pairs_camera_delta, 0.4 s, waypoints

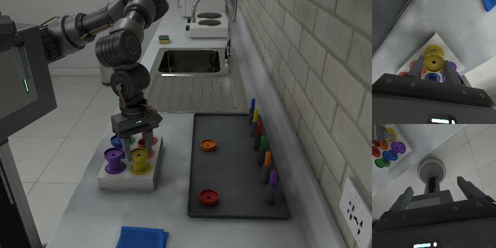R -385 -84 700, 2 87 49, -40 46 -80, 110. L -128 78 906, 2 87 49, -85 27 -45, 49. Base. Camera 606, -2 -87 -49

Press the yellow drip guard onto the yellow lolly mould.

R: position x=+2 y=+1 z=-1 rotation rx=+0.1 ry=+0.0 rz=+0.1 | L: position x=+0 y=+0 z=+0 rotation rx=+0.4 ry=-0.3 rz=+0.5 grip=+10 | base forward=+0 left=+0 turn_left=+0.0
